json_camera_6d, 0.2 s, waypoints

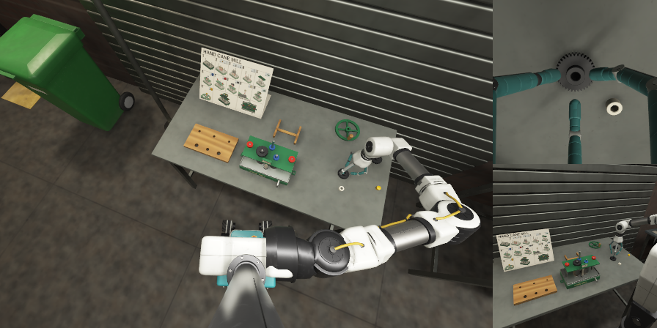R 536 34 1153, 1 36 93, -6 93 -36, 40, tips 0 -26 199, 23 13 200, -23 13 199. Base. Camera 1150, -1 -36 -93
{"arm": {"position": [0.536, 0.034, 1.153], "rotation": [0.998, 0.056, -0.029, -0.063, 0.930, -0.362], "gripper": 0.040, "thumb": [0.000, -0.026, 0.199], "index": [0.023, 0.013, 0.200], "middle": [-0.023, 0.013, 0.199]}, "base": [0.000, 0.000, 0.000]}

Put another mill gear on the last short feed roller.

{"arm": {"position": [0.536, 0.042, 1.174], "rotation": [0.998, 0.056, -0.029, -0.063, 0.930, -0.362], "gripper": 0.040, "thumb": [0.000, -0.026, 0.199], "index": [0.023, 0.013, 0.200], "middle": [-0.023, 0.013, 0.199]}, "base": [0.000, 0.000, 0.000]}
